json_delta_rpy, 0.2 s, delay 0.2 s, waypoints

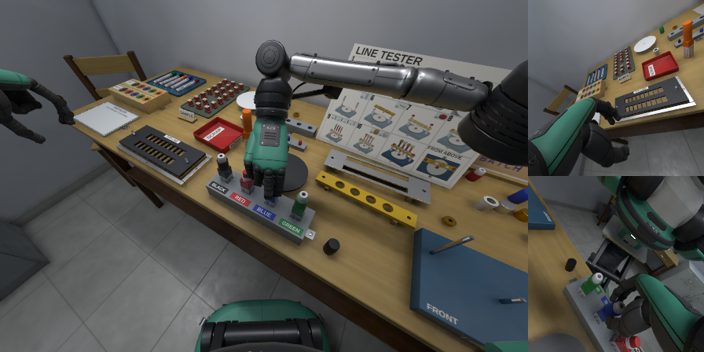R 393 -32 118, -1 0 -100, -99 14 1, 24, tips 15 27 125, 23 66 126, 6 67 125, -10 40 66, -22 39 59. L 485 425 206, 0 0 -100, -98 19 0, 47, tips 15 -16 124, 24 -77 125, 7 -78 126, -10 -40 66, -21 -39 60. Base. Camera 167 -2 427, 63 -2 -78, -3 -100 1

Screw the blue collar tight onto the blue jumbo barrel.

{"right": {"position": {"x": 0.1, "y": 0.6, "z": 0.0}, "rotation": {"roll": -0.1, "pitch": 0.1, "yaw": -20.1}, "grip": 0.07, "thumb": {"thumb_x": 0.3, "thumb_y": 7.2, "thumb_z": -1.6}, "index": {"index_x": 0.2, "index_y": -5.2, "index_z": -1.2}, "middle": {"middle_x": 0.1, "middle_y": -4.4, "middle_z": -1.0}, "ring": {"ring_x": 0.0, "ring_y": -0.1, "ring_z": 0.0}, "little": {"little_x": 0.5, "little_y": 0.2, "little_z": 0.1}}, "left": {"position": {"x": -0.5, "y": -0.2, "z": -0.1}, "rotation": {"roll": 0.1, "pitch": 0.0, "yaw": -0.3}, "thumb": {"thumb_x": 0.2, "thumb_y": -0.6, "thumb_z": -0.5}, "index": {"index_x": 0.1, "index_y": -0.2, "index_z": 0.0}, "middle": {"middle_x": 0.0, "middle_y": -0.2, "middle_z": 0.0}, "ring": {"ring_x": -0.1, "ring_y": -1.0, "ring_z": -0.8}, "little": {"little_x": 0.2, "little_y": 0.1, "little_z": 0.0}}, "base": {"forward": 0.1, "left": -0.2, "turn_left": 0.1}}
